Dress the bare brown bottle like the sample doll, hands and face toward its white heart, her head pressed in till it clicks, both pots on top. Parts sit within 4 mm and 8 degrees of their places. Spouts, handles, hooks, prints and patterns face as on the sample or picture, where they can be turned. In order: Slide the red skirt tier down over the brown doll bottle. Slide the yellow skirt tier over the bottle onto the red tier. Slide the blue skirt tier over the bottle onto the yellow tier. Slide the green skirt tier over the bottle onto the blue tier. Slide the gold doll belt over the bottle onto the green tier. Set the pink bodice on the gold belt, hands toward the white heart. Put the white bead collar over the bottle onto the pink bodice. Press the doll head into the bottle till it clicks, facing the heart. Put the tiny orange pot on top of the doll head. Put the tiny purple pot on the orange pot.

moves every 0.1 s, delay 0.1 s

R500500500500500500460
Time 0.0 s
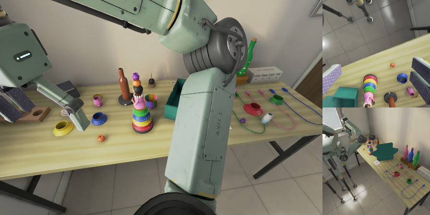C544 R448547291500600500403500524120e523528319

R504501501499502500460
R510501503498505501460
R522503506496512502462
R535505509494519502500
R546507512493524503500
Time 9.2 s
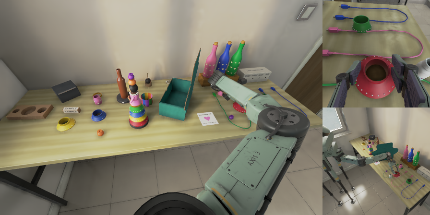C544 R613627395579561504511494401055e572572304

hold
hold
hold
R500500500500500500490
hold
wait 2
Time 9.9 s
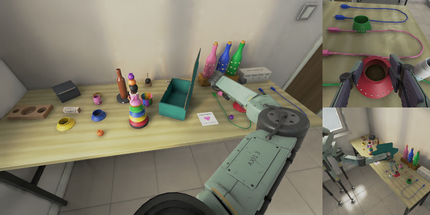C544 R613627395579561504511493401050e572572304

hold
R500494500
R500486500
R499472500
R498460501
R495450502
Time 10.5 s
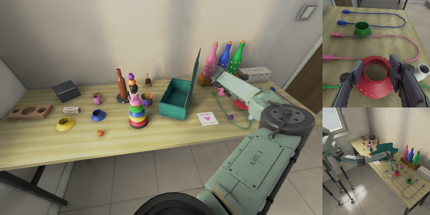C544 R613619395579561505511494401050e572569303

R492446503
R487446505500501499500
R484447507
R480448508500500498500
R477450509
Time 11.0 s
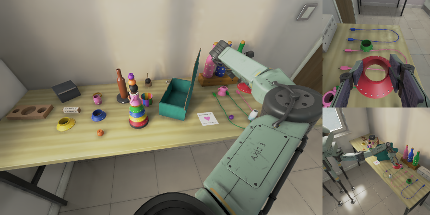C544 R607592397579561504510493401050e568556304

R474452510500500498500
R471453512500501498500
R467455512501501498500
R465457512501500498500
R464461512500500498500
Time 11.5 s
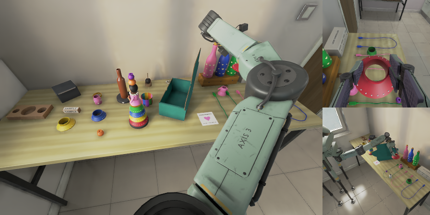C544 R592568403581558504509494401050e556545311

R461462513500500498500
R459466513500500497500
R457468512
R453471512500500498500
R451475512501499498500
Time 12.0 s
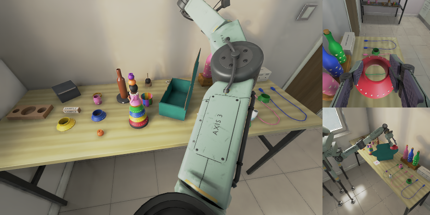C544 R571549409583556504509494401050e537539320

R449480512
R448484510500499498500
R445490508
R445496507500498499500
R445502505500497500500
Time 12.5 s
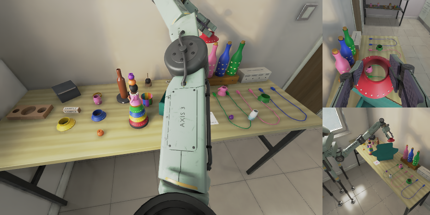C544 R543540414584554506511494401050e513539328

R445507502500497500500
R446512501500497501500
R446516500500497501500
R447519499500496501500e480499498
R448520497499495502500e481495496
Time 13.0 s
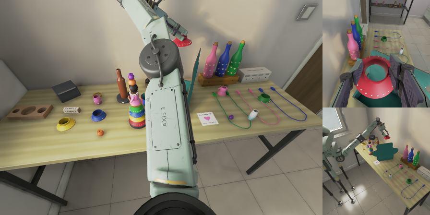C544 R515546415583554511517494402050e498541330

R448520496499495503500e482497496
R448521497499494503500e482501499
R448520498500493502500e480503500
R446519498500492502500
R445516498499491502500
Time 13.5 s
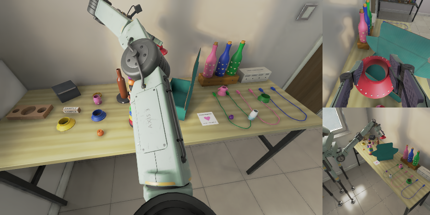C544 R487556414580557519528494404050e488540328

R446514499499491502500
R445512500499490502500
R445511501500489502500
R446511501500488501500
R446513501499488501500
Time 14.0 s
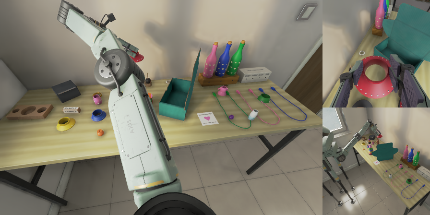C544 R459563414573560532544494411050e472545327

R452517502499489501500
R461520502500491501500
R476520502500494501500
R489516501500497501500
R497508501
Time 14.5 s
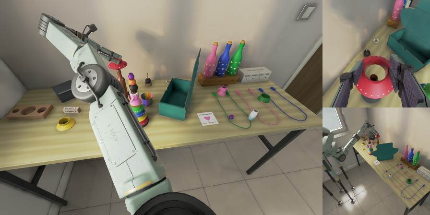C544 R439572414567561542558493418050e457553323

hold
R500500500
hold
R500501500
R500506500
R500514500
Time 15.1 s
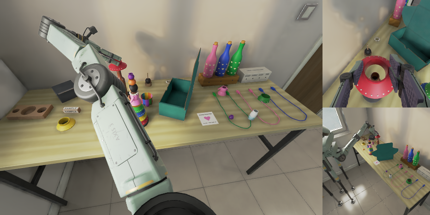C544 R439574415566562543558494419050e458553323

R501526500
R500537500
R500544500
R500546500
R500546500
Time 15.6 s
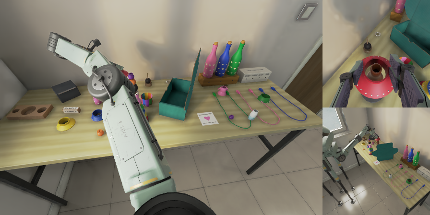C544 R439588415566561543558494419050e465556328

R500546500
R500545500
R500544500
R500540500
R500534500
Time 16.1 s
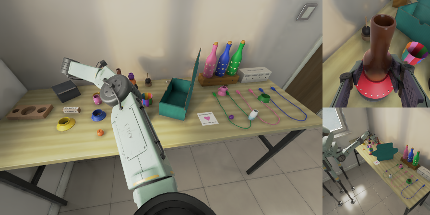C544 R439612415566561543558494419050e467566331

R500524500
R500514500
R500507499
hold
hold
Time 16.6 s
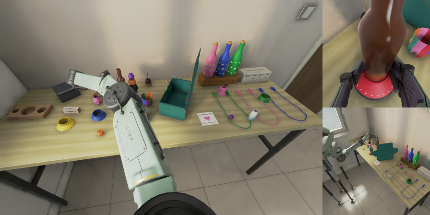C544 R439623415566561543558494419050e467572332

hold
R500501500500500500518
hold
hold
hold
hold
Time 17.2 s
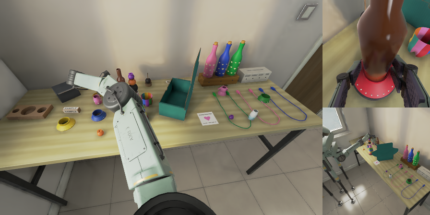C544 R439624414566562543558494419061e467572332

hold
R498497499
R494493497
R487485492
R480476486
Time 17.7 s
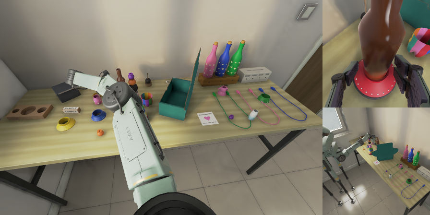C544 R438622414566562543558494419068e467571332

R474468479
R470465474500499500500
R469469468
R470477462500498500500
R470485456499496500504
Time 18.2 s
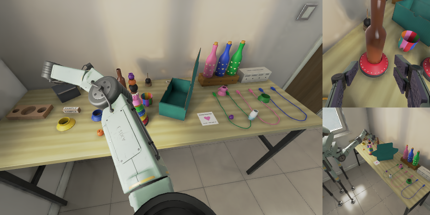C544 R424607403566562544559494419068e460563327

R470491453499495500500e495482493
R467498456500494500500e488484489
R460505461500492499500
R455509470500490499500
R450512477500488499500
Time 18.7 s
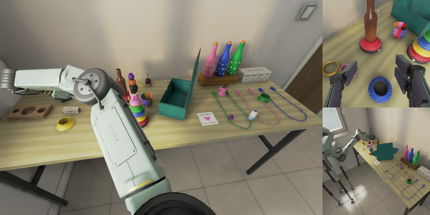C544 R407604381561561550567494426072e455556323

R448511480500489500500
R448509478499490502500
R453510474497491503500
R461512474496493503500
R471514478497495503500
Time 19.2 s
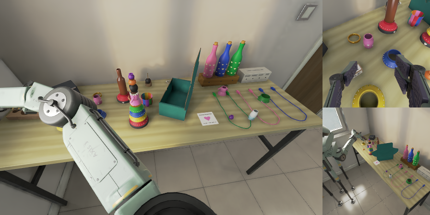C544 R381609368550563559580494440072e438562311

R484514487498497502500
R495511495
R499506499
hold
hold
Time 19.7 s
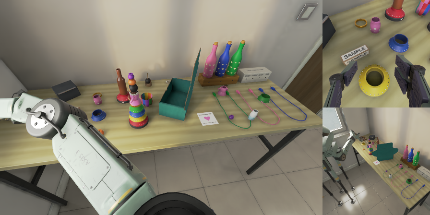C544 R373615362546566559582494444072e433566307

hold
R500506500
R500513500
R500522500
R500527500
R500525499
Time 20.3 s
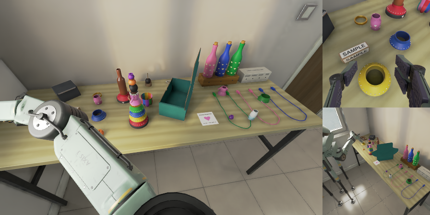C544 R373620362545566560583494444072e433569307

R500517500
R499508500
hold
hold
R501500500500500500471
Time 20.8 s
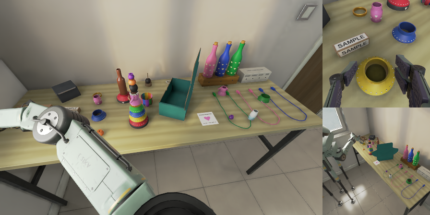C544 R373627362546566560583494444072e432573307

hold
hold
hold
hold
hold
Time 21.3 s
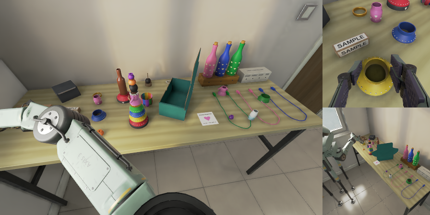C544 R373627362546566560583494444051e433573307

hold
R500500500500500500491
hold
hold
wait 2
R500494500
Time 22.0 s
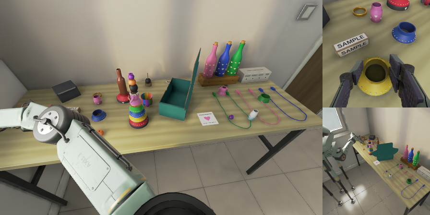C544 R373627362546566560583494444050e433573307

R500487501
R502476505
R504467512
R509464523500499500500
R514464533500498500500
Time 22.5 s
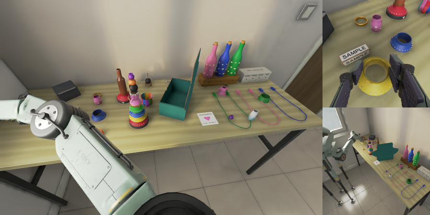C544 R374617365545566560583494444050e434568308

R519467539500498500500
R522469539
R525469538501499500500
R526470535501500500500
R529469532501501499500
